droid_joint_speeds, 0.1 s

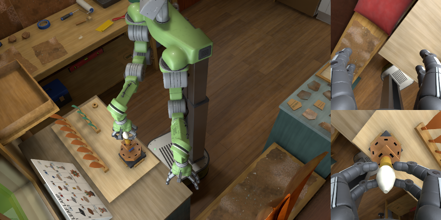R joints -52 6 83 21 55 -141 134, 384 184 240, 0 0 -100, 88 -47 0, 25, tips 19 -21 130, 18 20 130, -18 21 130, -18 -20 130. L joints 65 -43 87 72 133 130 -152, 236 535 189, 9 19 -98, 77 -64 -5, 126, tips 18 74 147, 18 -74 147, -18 -74 147, -18 74 147. Torso joints 822. Base. Camera 502 1039 1540, -23 -56 -80, -88 46 -6

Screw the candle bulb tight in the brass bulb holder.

[-0.02, 0.00, -0.20, 0.32, 0.19, -0.24, -1.74, 0.80, 0.000, 0.000, 0.000, 0.000, 0.000, 0.000, 0.000, 0.000, 0.000, 0.000, 0.000, 0.000, 0.00, 0.00, 0.00, 0.00, 0.00, 0.00, 0.00, 0.00, 0.000, 0.000, 0.000, 0.000, 0.000, 0.000, 0.000, 0.000, 0.000, 0.000, 0.000, 0.000, 0.000, 0.000, 0.000, 0.00]
